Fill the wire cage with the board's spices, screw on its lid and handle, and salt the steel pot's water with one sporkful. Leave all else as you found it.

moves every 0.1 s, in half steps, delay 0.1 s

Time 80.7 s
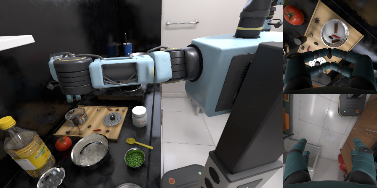C533 R660550449500600500402500478112t519434631i519566631m481566631r481434631e691500379 L404597393501600500452500588004t519510608i519490609m481496608r481506608e452535334

L461562511500470503500
L478570504500482503500
L491574502
L497574500500496503500
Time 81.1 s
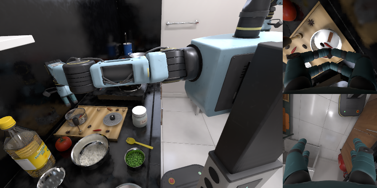C533 R660550449500600500402500478112t519434631i519566631m481566631r481434631e691500379 L395608396501600500432501574004t519510608i519490609m481496608r481506608e450541345

L502568499
L502556499t500495497i500508494m500508494r500492494
L500534497t500498499i500503498m500503498r500497498
Lt500501500i500499500m500499500r500501500
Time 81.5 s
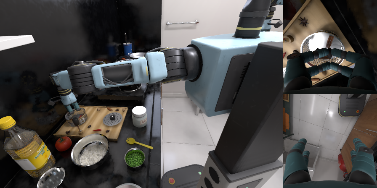C533 R660550449500600500402500478112t519434631i519566631m481566631r481434631e691500379 L394621396500600500431500572004t519510608i519490609m481496608r481506608e450545348

Lt500504500i500497500m500497500r500503500
Lt500506500i500494500m500495500r500505500
Lt500506501i500494501m500489500r500509500
Li500495500
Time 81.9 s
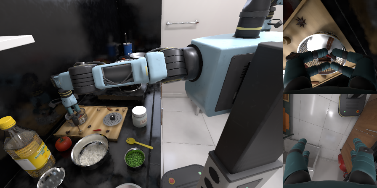C533 R660550449500600500402500478112t519434631i519566631m481566631r481434631e691500379 L394623396500600500431500572009t519513608i519488609m481493609r481509609e450545349

Lr500506500
Lt500501500
hold
hold
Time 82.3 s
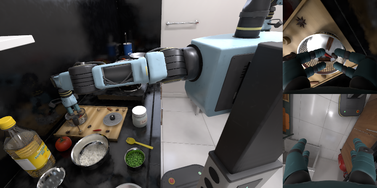C533 R660550449500600500402500478112t519434631i519566631m481566631r481434631e691500379 L394623396500600500431500572018t519517609i519483609m481483609r481517609e450545349

hold
L514480502502498499500t500506500i500494500m500494500r500506500
L530464507504492499500
L564466515506484498500
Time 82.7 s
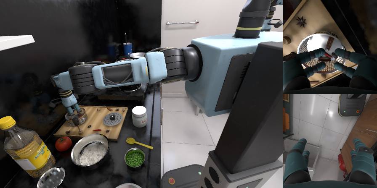C533 R660550449500600500402500478112t519434631i519566631m481566631r481434631e691500379 L394622396500600500431500572020t519518609i519482609m481482609r481518609e450545348

L594480522509474496500
L619494529511470492500
L627498533511466492500
L630500533513466490500
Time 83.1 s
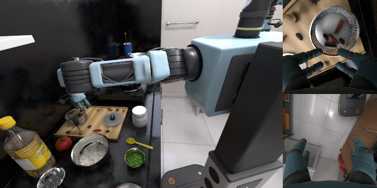C533 R660550449500600500402500478112t519434631i519566631m481566631r481434631e691500379 L409617400501600505422497562030t519523609i519477609m481477609r481523609e451538339

L628500532513466490500e508484467
L628500532513466490500
L628500532513466490500
L628500532513466490500
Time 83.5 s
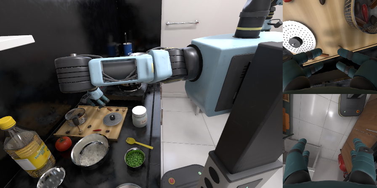C533 R660550449500600500402500478112t519434631i519566631m481566631r481434631e691500379 L432617407503599514410497543030t519523609i519477609m481477609r481523609e453534332

L627504533513468490500
L620516530511470492500
L605534527511474492500
L572548516508482494500
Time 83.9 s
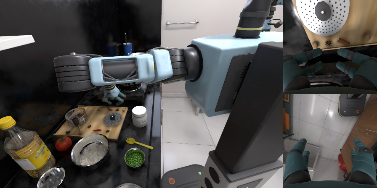C533 R660550449500600500402500478112t519434631i519566631m481566631r481434631e691500379 L454618414503598522403498524030t519523609i519477609m481477609r481523609e453534332

L539550509505490496500
L516534501
hold
hold
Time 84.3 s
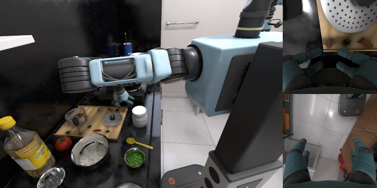C533 R660550449500600500402500478112t519434631i519566631m481566631r481434631e691500379 L464627416504597525401500515030t519523609i519477609m481477609r481523609e451537336

hold
hold
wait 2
L499500498
L499500498
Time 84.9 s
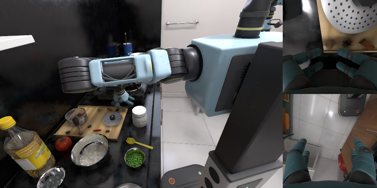C533 R660550449500600500402500478112t519434631i519566631m481566631r481434631e691500379 L464627416504597526401500515030t519523609i519477609m481477609r481523609e451537336

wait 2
L500510497500496500500m500501500
L500522493500492500500t500498499i500503499m500504498r500497499
L500528493t500499500i500501500m500501500r500499500
L499526496t500498499i500503499m500503499r500497499
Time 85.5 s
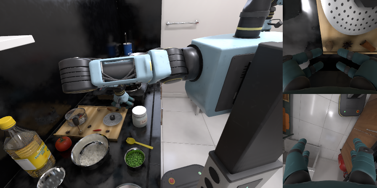C533 R660550449500600500402500478112t519434631i519566631m481566631r481434631e691500379 L464629416503597526401500513030t519523609i519477609m481478609r481523609e451538337

L500518497t500500501i500500501m500500501r500500501
Lt500499500
Lt500500501i500500501
Lt500496501i500504501m500505500r500495500
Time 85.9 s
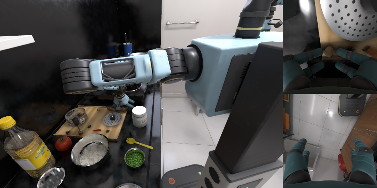C533 R660550449500600500402500478112t519434631i519566631m481566631r481434631e691500379 L464632416503597526401500512026t519521609i519479608m481479609r481521609e451539338

Li500504501
Lt500495501i500504501m500505500r500495500
Lt500495500i500505500m500505500r500495500
Lt500495500i500505500m500505500r500495500
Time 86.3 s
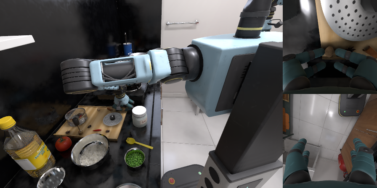C533 R660550449500600500402500478112t519434631i519566631m481566631r481434631e691500379 L464632416503597525401500512019t519518609i519482609m481483609r481517609e451539338

Lt500499500i500500501m500505500r500495500
Lt500501500m500505500r500495500
Li500499500m500505500r500495500
Lm500505500r500495500
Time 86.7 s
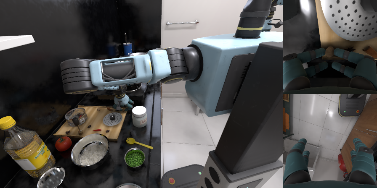C533 R660550449500600500402500478112t519434631i519566631m481566631r481434631e691500379 L464632416503597525401500512015t519515609i519484609m481489609r481512609e451539338

Lm500505500r500495500
Lm500502500r500497500
Lt500499500i500502499m500501498r500499498
L499500498t500498499i500504499m500503497r500498497
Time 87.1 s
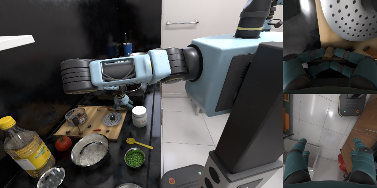C533 R660550449500600500402500478112t519434631i519566631m481566631r481434631e691500379 L464633416503597525401500512015t519516608i519484608m481493610r481507610e451539338

L499494498
L499486498t500498499r500497498
L502480499
L502480499t500498500i500502499m500501499r500499499
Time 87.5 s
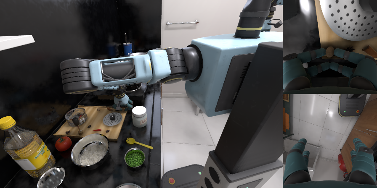C533 R660550449500600500402500478112t519434631i519566631m481566631r481434631e691500379 L463632416503597525401500512014t519515608i519485608m481494608r481507608e451539337

L502486499t500499500
hold
hold
hold
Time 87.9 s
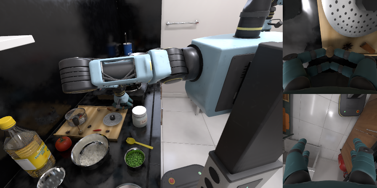C533 R660550449500600500402500478112t519434631i519566631m481566631r481434631e691500379 L464629416503597526401500512014t519516609i519485608m481494608r481507608e451538336

L496476495500498500500
L488452494500492500500
L459438485496478498500
L428442477492462496500
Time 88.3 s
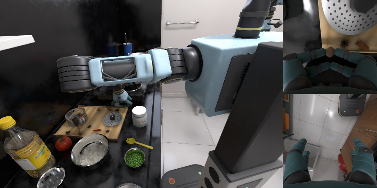C533 R660550449500600500402500478112t519434631i519566631m481566631r481434631e691500379 L462624415502597526400500508014t519516609i519485608m481494608r481507608e452536335

L400460467490448493500e510484473
L387480462488440494500t500498499m500502499r500498499e506496481
L379494458488438494500t500497499i500503499
L376500458487436492500t500497498i500503498m500503498
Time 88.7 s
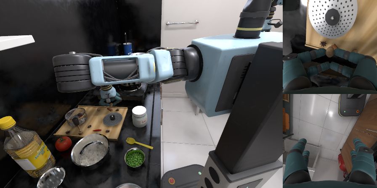C533 R660550449500600500402500478112t519434631i519566631m481566631r481434631e691500379 L444617409499598519403504476014t519515609i519485608m481494608r481507608e454533329

L376500458485436494500i500504498r500497498
L377500459486434495500
L377500459486436495500
L379500458486436495500
